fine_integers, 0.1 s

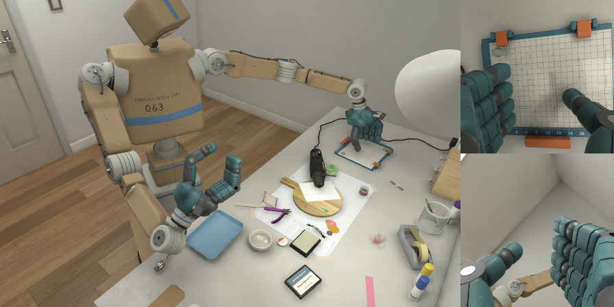R 608 20 1106, -25 72 65, 46 68 -57, 43, tips 0 -36 180, 43 33 184, 14 33 184, -14 33 184, -43 33 184. L 421 851 802, 25 22 -94, 27 -95 -15, 74, tips 0 52 181, 43 -48 184, 14 -48 184, -14 -48 184, -43 -48 184. Camera 1215 -252 1605, -72 36 -59, 44 90 0
60781,2003,110594,-7528,-4404,-3621,4328,0,-3584,18004,4273,3324,18374,1424,3324,18374,-1424,3325,18374,-4273,3325,18374,42055,85053,80214,-29006,-3623,-4155,7416,0,5209,18070,4273,-4787,18392,1424,-4787,18392,-1424,-4787,18392,-4273,-4787,18392

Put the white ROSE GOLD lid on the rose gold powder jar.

60800,2025,110583,-7531,-4398,-3621,4342,0,-3642,18016,4273,3315,18381,1424,3315,18381,-1424,3315,18381,-4273,3315,18381,40834,85768,79744,-28915,-3474,-3989,7257,0,5059,18091,4273,-4817,18394,1424,-4804,18397,-1424,-4917,18394,-4273,-4816,18394
